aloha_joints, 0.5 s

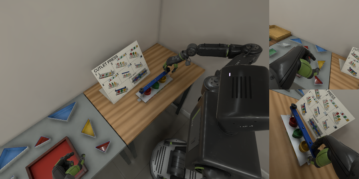R joints 81 125 -91 124 98 -42 -14, 267 -488 114, 2 1 -100, 99 13 2, 31, tips 18 26 124, 24 70 125, 7 75 126, -10 40 66, -21 39 60. L joints 74 71 -50 105 95 -56 59, 523 255 322, 14 -75 -64, -98 -18 -1, 18, tips 15 -24 124, 15 -70 126, 7 -44 74, -10 -40 66, -21 -39 59. Torso joints 455. Base. Camera 245 258 886, 24 -53 -81, -94 -32 -6
[1.291, 1.248, -0.879, 1.831, 1.651, -0.970, 1.036, 0.18, 0.015, -0.024, 0.124, 0.015, -0.070, 0.126, 0.007, -0.044, 0.074, -0.010, -0.040, 0.066, -0.021, -0.039, 0.059, 1.408, 2.190, -1.592, 2.158, 1.719, -0.740, -0.236, 0.33, 0.018, 0.026, 0.124, 0.024, 0.070, 0.125, 0.007, 0.075, 0.126, -0.010, 0.040, 0.066, -0.021, 0.039, 0.060, 0.455, 0.000, 0.000, 0.000]

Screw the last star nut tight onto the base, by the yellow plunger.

[1.295, 1.249, -0.877, 1.832, 1.652, -0.974, 1.038, 0.18, 0.016, -0.025, 0.124, 0.016, -0.070, 0.126, 0.007, -0.044, 0.075, -0.010, -0.040, 0.066, -0.022, -0.040, 0.059, 1.457, 2.148, -1.604, 1.966, 1.848, -0.810, -0.431, 0.33, 0.015, 0.023, 0.124, 0.023, 0.070, 0.125, 0.006, 0.067, 0.124, -0.010, 0.040, 0.066, -0.022, 0.039, 0.060, 0.453, 0.000, 0.000, 0.000]
